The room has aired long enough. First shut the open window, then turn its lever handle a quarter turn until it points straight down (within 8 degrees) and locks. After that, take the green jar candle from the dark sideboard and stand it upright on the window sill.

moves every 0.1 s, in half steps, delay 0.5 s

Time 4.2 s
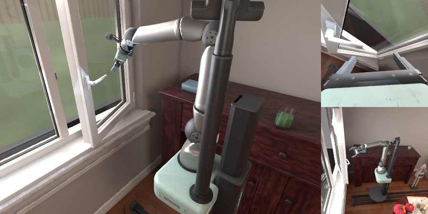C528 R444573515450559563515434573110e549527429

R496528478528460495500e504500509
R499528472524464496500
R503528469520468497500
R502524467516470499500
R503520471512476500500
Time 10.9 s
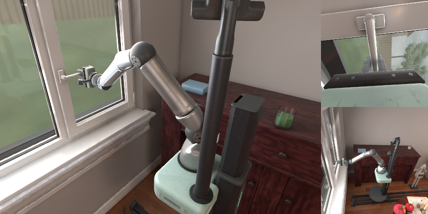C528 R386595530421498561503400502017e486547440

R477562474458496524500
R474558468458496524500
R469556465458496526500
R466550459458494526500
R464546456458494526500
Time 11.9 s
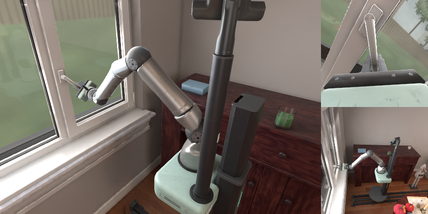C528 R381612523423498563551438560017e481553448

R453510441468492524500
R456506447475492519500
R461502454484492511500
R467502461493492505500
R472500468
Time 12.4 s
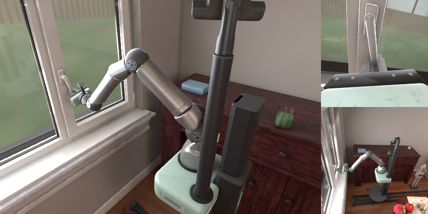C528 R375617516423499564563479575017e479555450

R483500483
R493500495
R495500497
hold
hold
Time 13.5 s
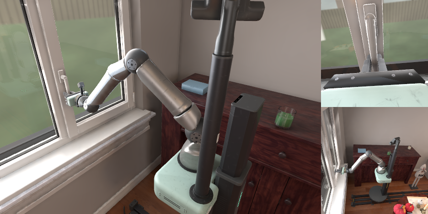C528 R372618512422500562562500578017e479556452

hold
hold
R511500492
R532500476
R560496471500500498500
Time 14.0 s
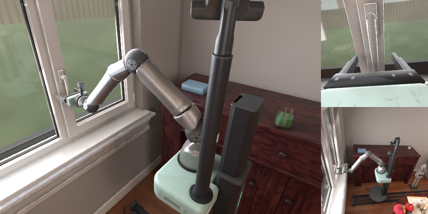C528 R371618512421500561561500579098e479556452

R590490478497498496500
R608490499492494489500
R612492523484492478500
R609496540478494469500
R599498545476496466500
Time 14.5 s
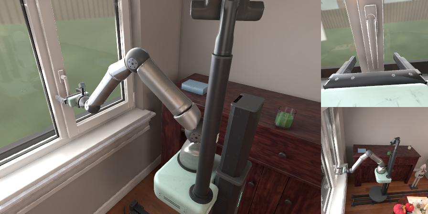C528 R373618510421500561561500579110e481554451

R589500545473500464500
R583500544475506464500
R578500541475510464500
R576500539473514464500
R580500537472516466500
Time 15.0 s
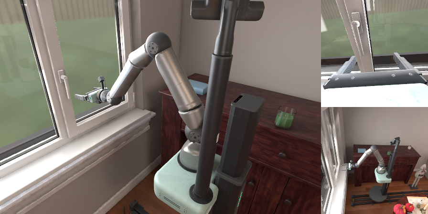C528 R402616511419519556557500582110e503538449

R582500536472516468500
R588500539472516468500
R593500540472518468500
R603496543473522474500
R616494544478524481500
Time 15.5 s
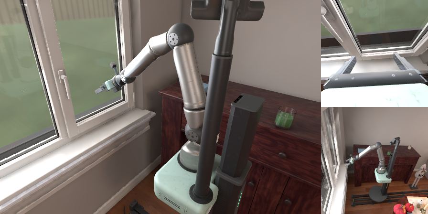C528 R426616522436557551562500578110e521531445

R621492543486526488500
R623490543493526493500
R623490539498526498500
R624490535500528500500
R625490531502530500500
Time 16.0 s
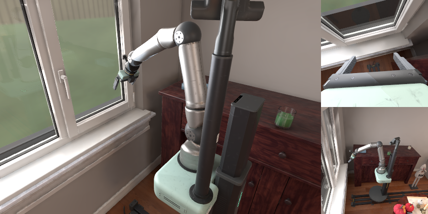C528 R452615533464584541575500566110e527530447

R626490524500530498500
R627488518500528498500
R628490514500528500500
R629490507500530500500
R630490501500530498500
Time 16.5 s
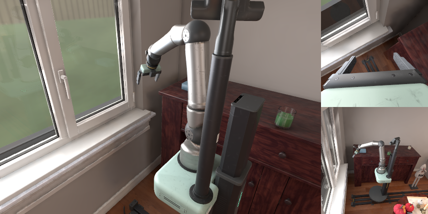C528 R486612544479588542590501545110e535528443

R629490493500532498500
R628490487500532500500
R627492482500530500500
R628492475500532498500
R627492469500532498500
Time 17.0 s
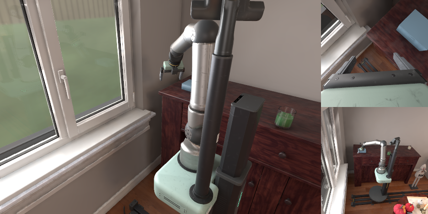C528 R522609548491588546598501518110e542527437

R623490462500532500500
R620490454500532500500
R619492448500532498500
R618492443500534498500
R613492437500534500500
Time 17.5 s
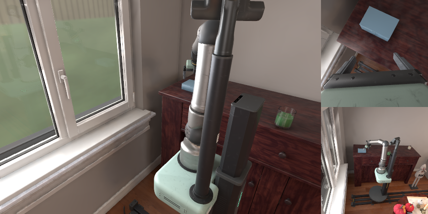C528 R558607544506588546599500487110e546526431

R609492430500534500500
R606494424500532498500
R601494419500532498500
R596494414500534500500
R591496409500534500500
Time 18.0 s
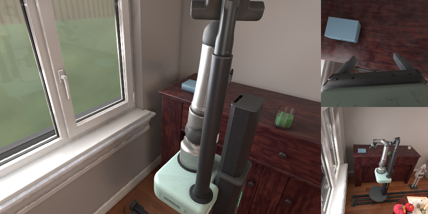C528 R592604530520588543590500457110e549527425

R589498405498534500500
R584500400498534500500
R579502399500534498500
R574508400500532498500
R569518407500530500500
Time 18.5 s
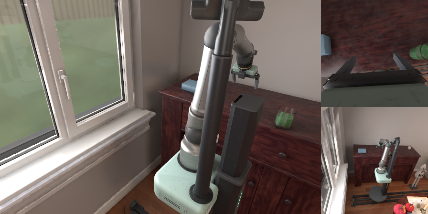C528 R621602508532588534572501431110e549527419

R557526431500522500500
R542530462498512498500
R524526486498506498500
hold
hold
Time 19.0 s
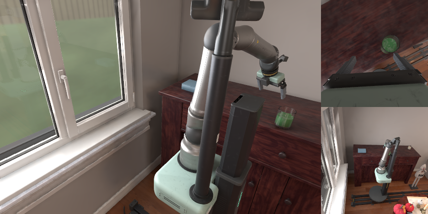C528 R642603483541588523549500413110e549527416

hold
hold
R500500500
R502504502
R509522506
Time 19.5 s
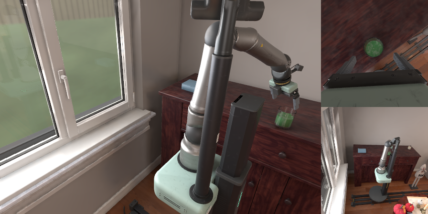C528 R653609470544588517536500407110e550527424

R520542511
R531562517
R540576517
R539574513
R532562509
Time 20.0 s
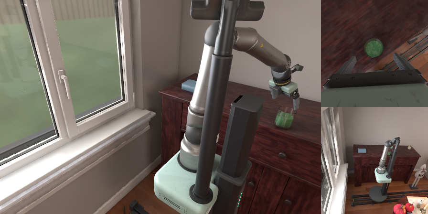C528 R654610470544588517536500407110e551527424

R522544508
R516532507
R507516503
hold
hold
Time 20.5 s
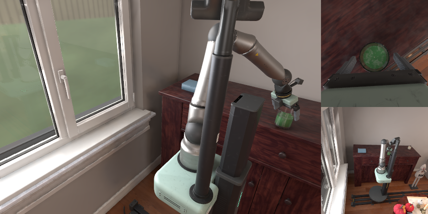C528 R663628474544588516536500407110e559530449

hold
R500500500500500500460
R500500500500500500460
R500500500500500500460
R500500500500500500460
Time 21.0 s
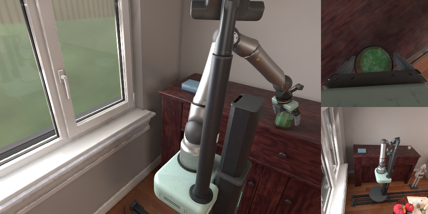C528 R665634475544588517536500407110e565533455

R500498500500500500490
R500486500500500500490
R498470500500500500490
R493458497
R491452495
R489460494
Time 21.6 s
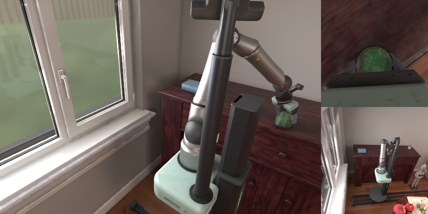C528 R665634475544588517536500407079e565533455

R489472496
R494486499
hold
hold
R500498498
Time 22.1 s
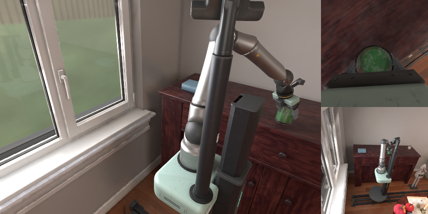C528 R664626475544588517536500407079e560531451

hold
hold
R492474501
R485450509500498500500
R477430532500490500500
R476422561500484500500
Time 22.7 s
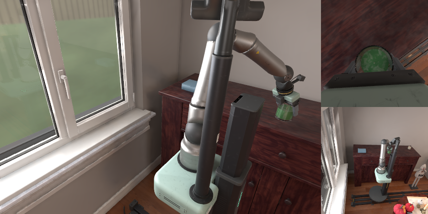C528 R663623474544588517536500407079e558530448

R471426586500480500500
R466438604500478500500
R459452613500474500500
R453462612502472500500
R444468609502474500500
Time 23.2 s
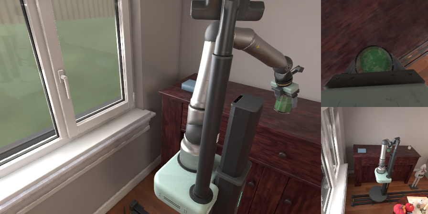C528 R659611479543588519540500409079e554528442

R438474607500474500500
R431480606500472500500
R425484603500472502500
R420488598500472500500
R413492593502472500500
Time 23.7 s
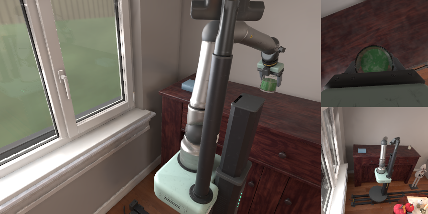C528 R648597508538588528560500420079e552528443

R408492585502472500500
R405494582500472500500
R400498577500472500500
R395500571500472500500
R392502564500472500500
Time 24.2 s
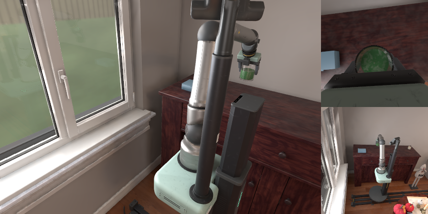C528 R628593538529588537579500439079e549529451

R389506560500472502500
R385506553500472502500
R384508545500472500500
R381512541500472500500
R378512536500474500500
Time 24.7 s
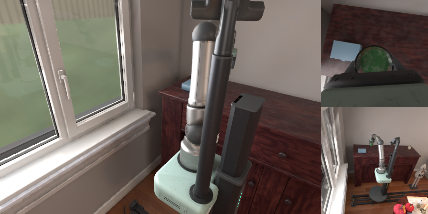C528 R600592560518588543593499463079e545530456

R377514530502474500500
R376518522502472500500
R377520516500472500500
R376522512500474502500
R377524506500474502500
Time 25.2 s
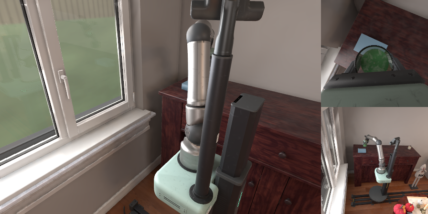C528 R567596574505589546599500489079e540532460

R378526499500474500500
R377528495500476500500
R379530491500476500500
R381534484500474500500
R383538480500476500500
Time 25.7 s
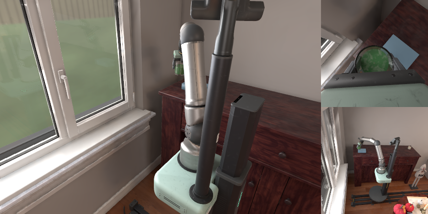C528 R532602579493588547599500515079e533533463

R384540476500476500500
R386544474500476500500
R389546471500478502500
R392550466498478500500
R394554464500480500500
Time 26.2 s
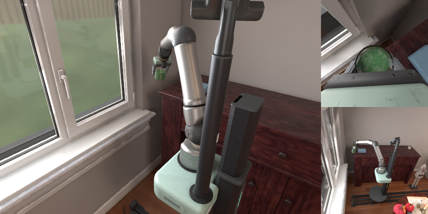C528 R498611577482588543592500539079e526536465

R396560464500480500500
R402566463500480500500
R406568464500482500500
R410574463500484500500
R413580467500484500500
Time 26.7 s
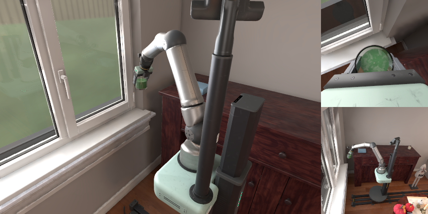C528 R469624570474588539583500556079e516540469

R419586470500486502500
R424592475500488502500
R432598482500490500500
R439602490500492500500
R453598500500494500500
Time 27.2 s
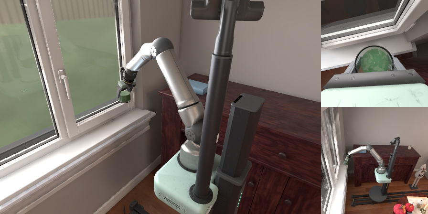C528 R442643560468588534571500570079e504548474

R466590504500496500500
R481568505
R491546508
R499520504
hold
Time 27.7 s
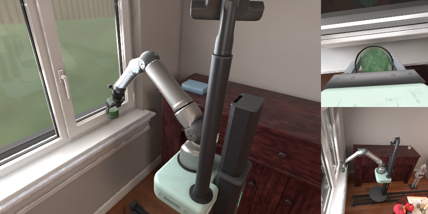C528 R420673555463588529562500578079e490564483

R502496500
hold
hold
hold
R500514500
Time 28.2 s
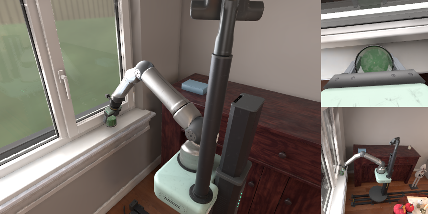C528 R415688556463588529562500579079e484577488

R500530500
R500530500
R500520500
R502516500
R502516500
hold
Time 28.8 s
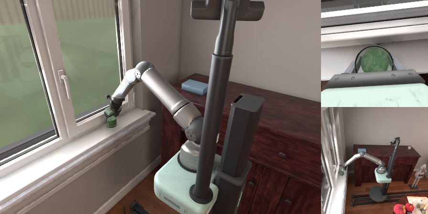C528 R415690556463588529562500579079e484578489

R502510500
hold
hold
R502512500500500500531
hold
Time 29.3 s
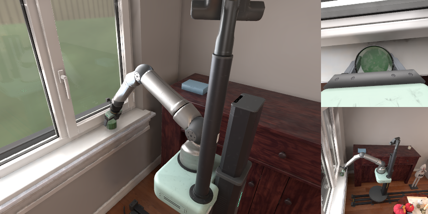C528 R415695556463588529561500579079e483582491

hold
hold
R505490495
R512472490
R521450482
R530432476
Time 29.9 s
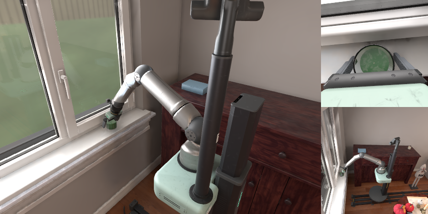C528 R415696556463588529561500579110e483583491

R539422471
R543420468
R543424466
R545430466
R539444471
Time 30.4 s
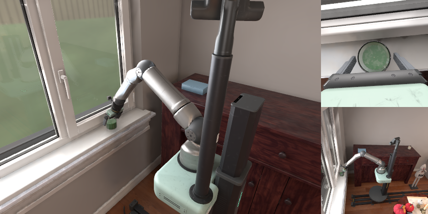C528 R419688553463588529561500579110e485577489

R530462476
R518480485
R507492495
hold
hold
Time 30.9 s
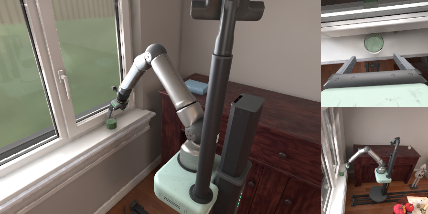C528 R430669545463588529562500579110e497556479

hold
hold
hold
hold
hold
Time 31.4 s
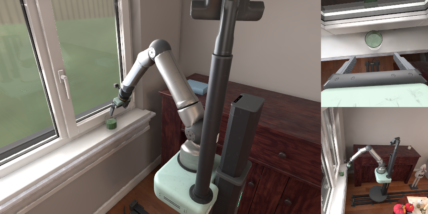C528 R434663541463588529562500579110e502550476

hold
hold
hold
hold
hold
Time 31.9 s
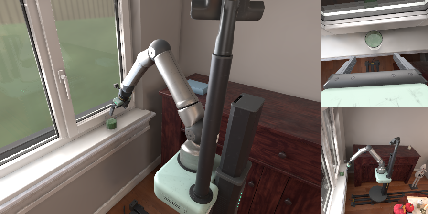C528 R434663541463588529562500579110e502550476

done
